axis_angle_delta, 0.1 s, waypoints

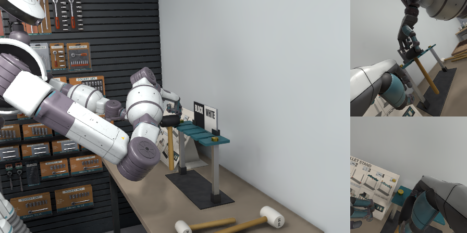R 690 122 313, 10 25 -96, 99 1 11, 54, tips 21 6 153, 21 106 154, 9 56 78. L 647 258 202, 43 -37 -82, -63 53 -57, 20, tips 22 -38 153, 30 -78 155, 6 -78 155. Base. Camera 114 -1455 693, 35 91 -22, 93 -37 -4

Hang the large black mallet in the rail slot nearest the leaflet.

right position: 1.2 0.0 0.4; rotation: -0.88 -0.48 0.00 0.1; gripper: 3.9; thumb: 0.3 3.4 -0.3; index: 0.4 -3.2 -0.4; middle: 0.0 0.0 0.1
left position: -0.1 0.0 0.0; rotation: 0.77 0.20 -0.61 0.3; gripper: 1.9; thumb: 0.0 0.0 0.0; index: 0.0 -0.1 0.0; middle: 0.0 0.1 -0.1
base: 0.0 0.0 0.0
